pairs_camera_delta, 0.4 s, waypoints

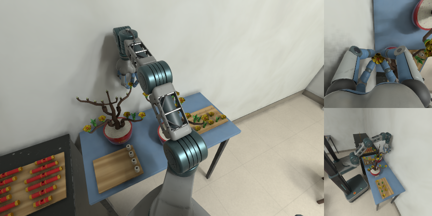R -176 -134 865, -4 67 74, -33 69 -64, 28, tips 0 -24 157, 24 0 157, 0 24 157, -24 0 157. Base. Head -45 44. Camera 790, 0 -72 -69

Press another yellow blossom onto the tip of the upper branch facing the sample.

position x=-1 y=-3 z=-4 rotation rx=-0.5 ry=+0.1 rz=-0.3 grip=-15 thumb thumb_x=+0 thumb_y=+8 thumb_z=-3 index index_x=-12 index_y=+0 index_z=-5 middle middle_x=+0 middle_y=-11 middle_z=-4 ring ring_x=+11 ring_y=+0 ring_z=-5 | base forward=+0 left=+0 turn_left=+0.0
